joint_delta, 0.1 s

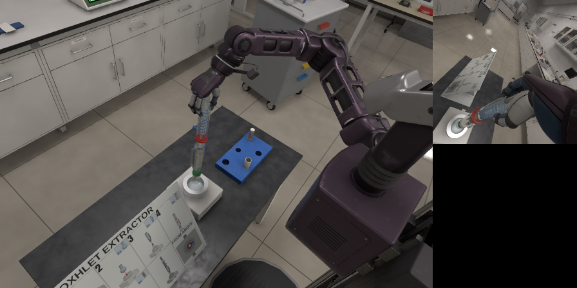R joints 109 33 -93 96 120 -61 -21, 471 13 1190, 0 0 -100, 13 99 0, 27, tips 12 16 104, 20 55 105, 5 56 106, -8 35 47, -18 35 43. Torso joints 732. Base. Camera 77 432 1709, 41 -52 -75, -69 -71 12

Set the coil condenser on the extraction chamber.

R499499500499499501499485t500513498i499495499m500493498r500500500l500500500 B500500500
